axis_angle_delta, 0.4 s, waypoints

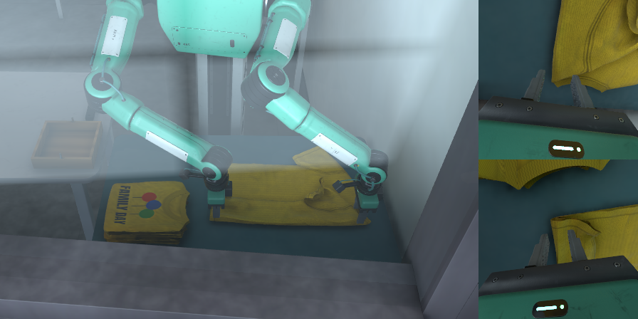R 552 97 57, -9 -1 -100, -98 -17 9, 33. L 494 520 56, -7 -1 -100, -98 -16 7, 45. Base. Camera 1554 274 1230, -72 -8 -69, -14 99 3

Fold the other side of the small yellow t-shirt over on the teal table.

right position: -0.1 0.1 -1.0
left position: -0.3 -0.6 -3.0; rotation: 0.14 -0.99 0.01 4.0; gripper: 5.3
base: 0.0 0.0 0.0
